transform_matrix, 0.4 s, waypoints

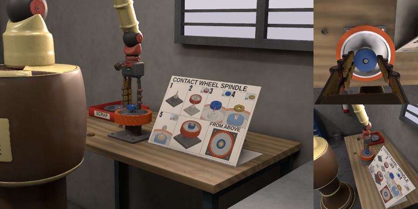R 499 -160 146, -1 0 -100, -37 -93 0, 54. Base. Camera -1100 -894 512, 91 36 -21, 36 -93 0
matrix: 0.930 -0.367 -0.005 0.499 -0.367 -0.930 0.003 -0.160 -0.006 -0.001 -1.000 0.146; gripper: 0.054
base: 0.000 0.000 0.000

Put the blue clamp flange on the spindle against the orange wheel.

matrix: 0.930 -0.367 -0.004 0.499 -0.367 -0.930 0.003 -0.160 -0.004 -0.001 -1.000 0.138; gripper: 0.044
